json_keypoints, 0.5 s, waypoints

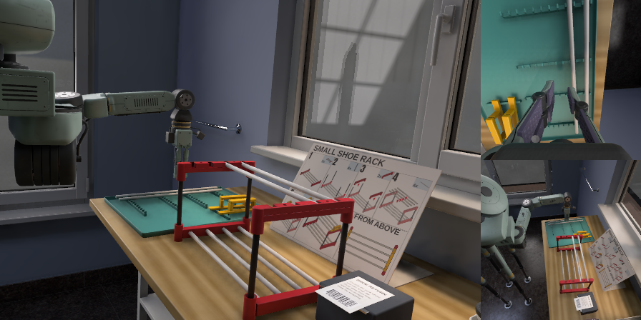R 685 327 909, -1 0 -100, 11 99 0, 24. Base. Camera 94 -875 1200, 57 81 -18, 82 -56 7
{"arm": {"points": [685.9, 327.7, 1029.5, 682.6, 305.6, 909.5, 687.6, 349.0, 909.4]}, "base": [0.0, 0.0, 0.000]}

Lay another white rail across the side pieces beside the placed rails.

{"arm": {"points": [688.8, 360.2, 983.1, 688.4, 338.8, 863.0, 688.7, 382.4, 863.1]}, "base": [0.0, 0.1, 0.000]}
